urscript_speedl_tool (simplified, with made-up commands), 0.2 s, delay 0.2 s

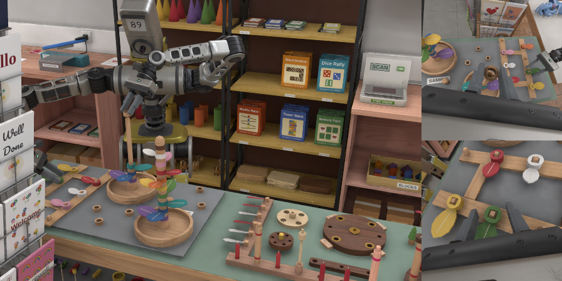R -578 897 1605, 75 66 6, 10 -2 -99, 52. L -286 606 1553, -45 69 -57, -79 0 62, 26. Base. Camera 1800, 0 42 91, 100 0 0

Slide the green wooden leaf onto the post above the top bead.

right: speedl(in_tool([-0.002, -0.001, -0.001, 0.00, 0.00, 0.00]), a=5)
right: rq_move(228)
left: speedl(in_tool([-0.048, 0.000, 0.042, 0.00, 0.00, 0.00]), a=5)
left: rq_move(255)
set_base([0.000, 0.000, 0.00])
